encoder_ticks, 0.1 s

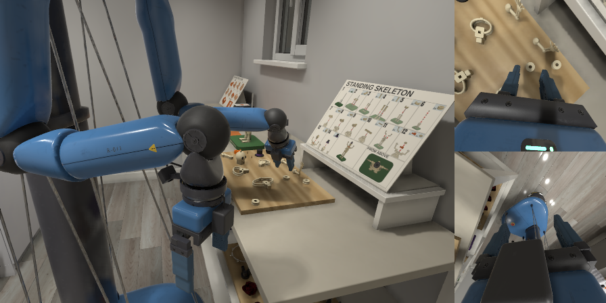R joints 5 -20 125 0 -105 18, 306 -235 138, -1 0 -100, -38 -92 0, 94. L joints 1 0 91 -29 -75 -116, 490 328 86, 26 47 -85, 88 -48 0, 42. Torso joints 765. Base. Camera 381 -577 466, -11 93 -35, 99 12 2
2102,1822,3467,2046,851,2250,94,2062,2045,3086,1723,1190,723,42,765,0,0,2048

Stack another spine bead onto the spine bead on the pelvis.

2102,1822,3467,2046,851,2251,94,2064,2046,3077,1723,1197,724,42,765,0,0,2048
